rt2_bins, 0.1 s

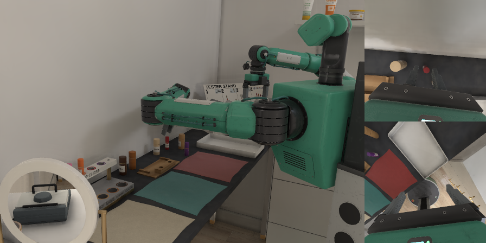R 486 -123 266, 0 0 -100, 0 -100 0, 110. L 754 173 93, 32 13 -94, 39 -92 1, 36. Base. Camera -581 1009 567, 79 -55 -26, -56 -83 3

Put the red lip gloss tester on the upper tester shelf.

0 128 128 128 128 128 128 0 129 127 127 128 128 128 172 128 128 128
